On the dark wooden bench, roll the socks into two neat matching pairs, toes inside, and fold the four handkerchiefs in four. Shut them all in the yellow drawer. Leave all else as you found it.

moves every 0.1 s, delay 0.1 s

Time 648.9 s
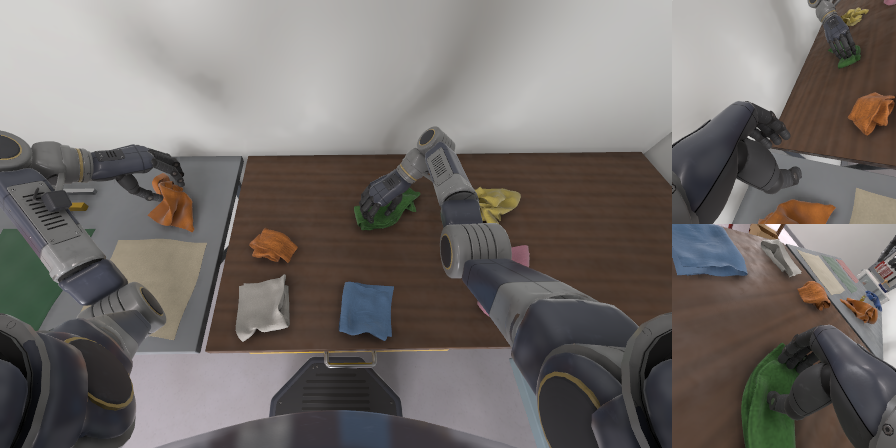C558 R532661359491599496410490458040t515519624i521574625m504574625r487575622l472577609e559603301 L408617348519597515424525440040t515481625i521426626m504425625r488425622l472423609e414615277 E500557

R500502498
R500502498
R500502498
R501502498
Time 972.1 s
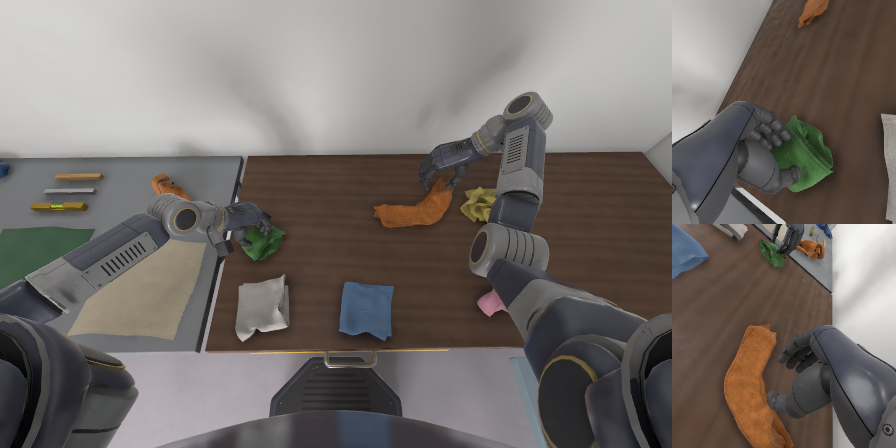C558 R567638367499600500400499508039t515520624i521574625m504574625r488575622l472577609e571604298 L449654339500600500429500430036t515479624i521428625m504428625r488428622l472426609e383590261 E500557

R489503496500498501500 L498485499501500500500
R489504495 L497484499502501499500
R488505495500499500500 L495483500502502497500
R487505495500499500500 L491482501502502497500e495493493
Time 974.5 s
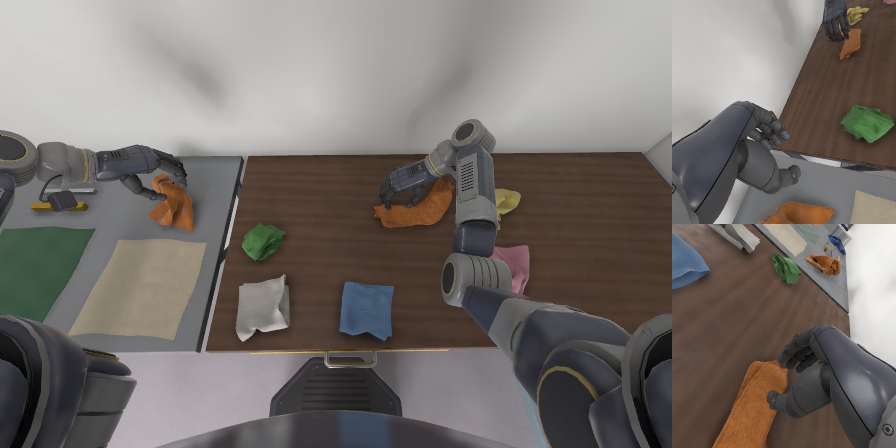C558 R544649360497600500400497499039t515520624i521574625m504574625r488575622l472577609e561614291 L410617348519597515424524440036t515479624i521428625m504428625r488428622l472426609e378581251 E500557

hold
hold
hold
R502500499 L502499499
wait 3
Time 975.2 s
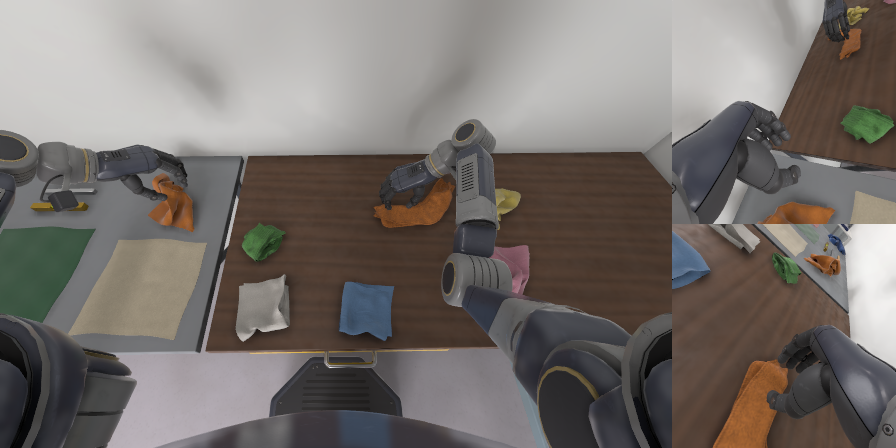C558 R544649360497600500400497499039t515520624i521574625m504574625r488575622l472577609e561614291 L410617348519597515424524440036t515479624i521428625m504428625r488428622l472426609e378581251 E500557

R502501499
R503504500
R504506500
R504506499500500499500
R504508499
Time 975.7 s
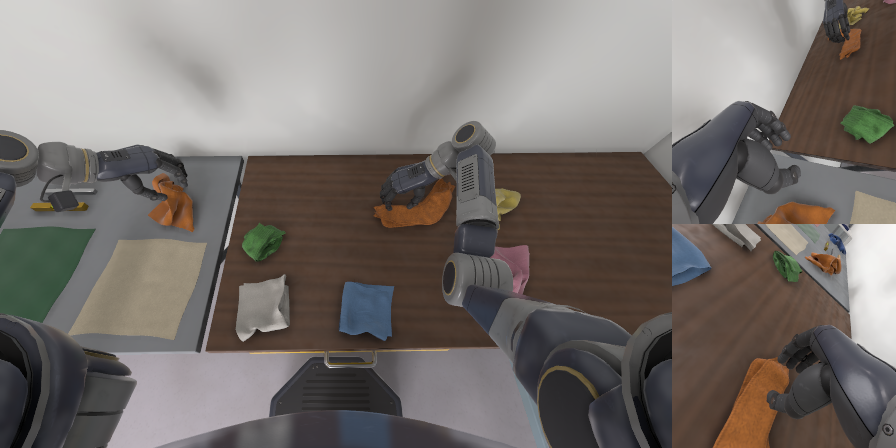C558 R545651360497600500400497499039t515520624i521574625m504574625r488575622l472577609e561614291 L410617348519597515424524440036t515479624i521428625m504428625r488428622l472426609e378581251 E500557

R504509499
R503510499
R502510499
R501510499
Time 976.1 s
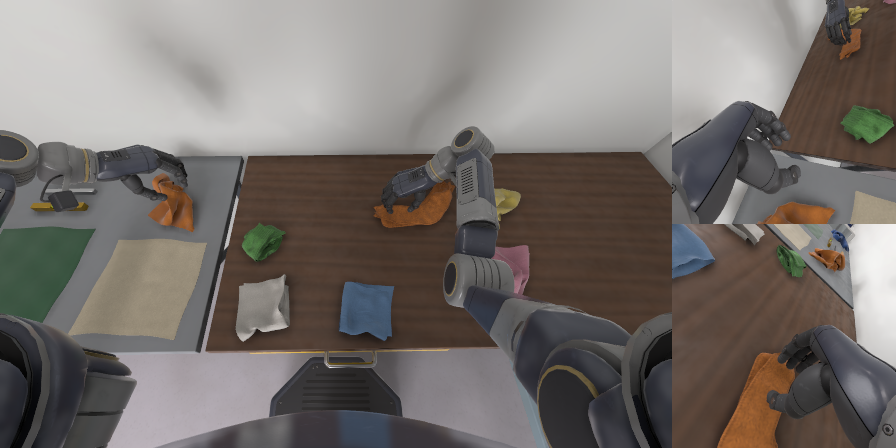C558 R546655360498600499400498499039t515520624i521574625m504574625r488575622l472577609e562614291 L410617348519597515424524440036t515479624i521428625m504428625r488428622l472426609e377581251 E500557

R501509499
R501508499
R501507499
R501506499
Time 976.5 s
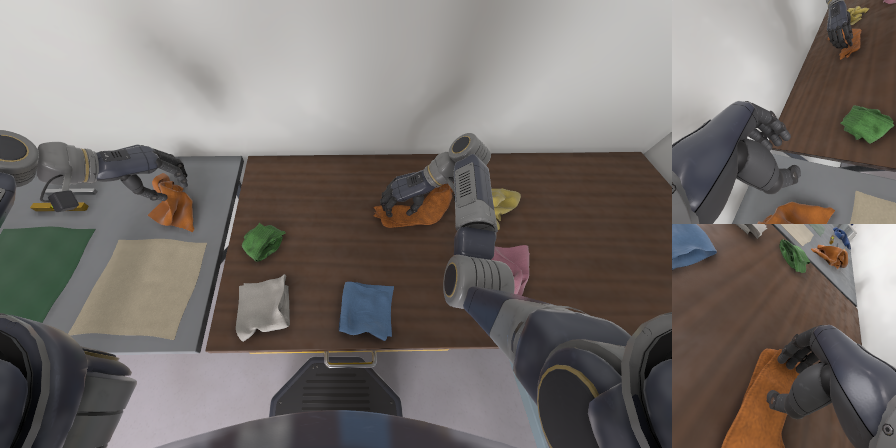C558 R546659360498600499400498499039t515520624i521574625m504574625r488575622l472577609e562614290 L410617348519597515424524440036t515479624i521428625m504428625r488428622l472426609e377581251 E500557

R500504499
R500503498
R501503498
R501501499
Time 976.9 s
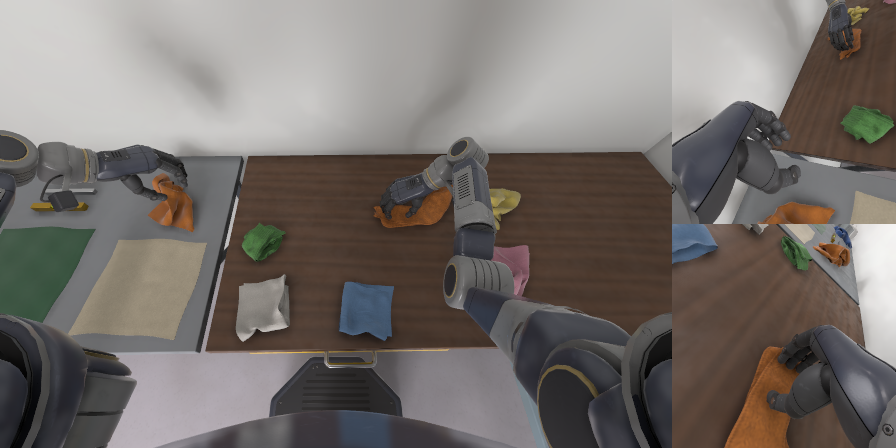C558 R546661360498600500400498499039t515520624i521574625m504574625r488575622l472577609e562614290 L410617348519597515424524440036t515479624i521428625m504428625r488428622l472426609e377581251 E500557

hold
hold
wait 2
R501501499
R501502499
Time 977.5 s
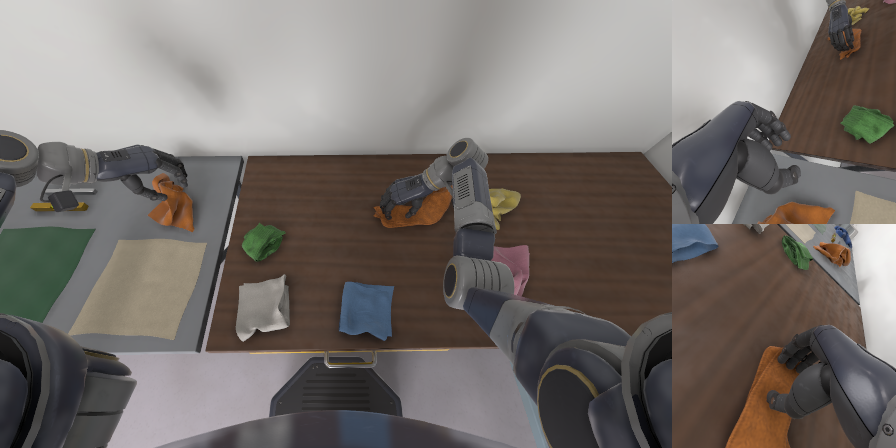C558 R546662360498600500400498499039t515520624i521574625m504574625r488575622l472577609e562614290 L410617348519597515424524440036t515479624i521428625m504428625r488428622l472426609e377581251 E500557

R501502499
R501502499
R501503499t500499500
R501503499i500501500m500501500
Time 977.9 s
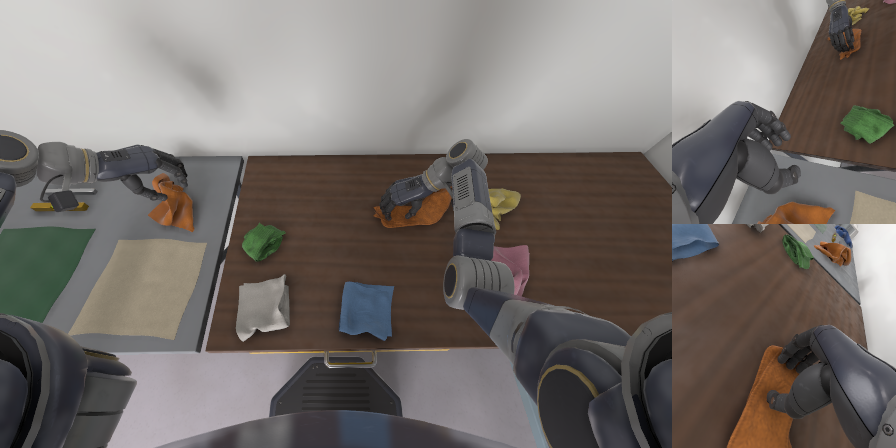C558 R546663360498600500400498499039t515520624i521574625m504574625r488575622l472577609e562614290 L410617348519597515424524440036t515479624i521428625m504428625r488428622l472426609e378581251 E500557

R501503499
hold
R501504499
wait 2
Rt499498500
R500503499500500500500t499498500
Rt499498501
